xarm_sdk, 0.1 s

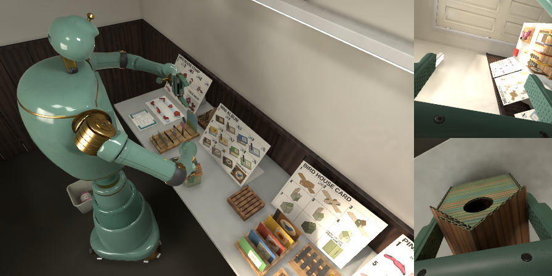R 399 -150 846, 1 0 -100, 4 100 0, 91. L 449 -11 1274, 2 -100 0, 0 0 -100, 110. Base. Camera 59 -878 1981, 36 59 -72, 89 -46 6
right.set_servo_cartesian([398.7, -150.4, 845.6, 179.9, 0.3, 177.7])
right.set_gripper_position(705)
left.set_servo_cartesian([448.7, -11.0, 1274.2, -90.2, 0.1, -178.8])
left.set_gripper_position(850)
base.move(0.0, 0.0, 0.0)

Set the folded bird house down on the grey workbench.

right.set_servo_cartesian([399.0, -150.4, 842.4, 179.8, 0.2, 177.6])
right.set_gripper_position(699)
left.set_servo_cartesian([448.6, -11.2, 1274.0, -90.2, 0.1, -178.8])
base.move(-0.1, 0.0, 0.0)
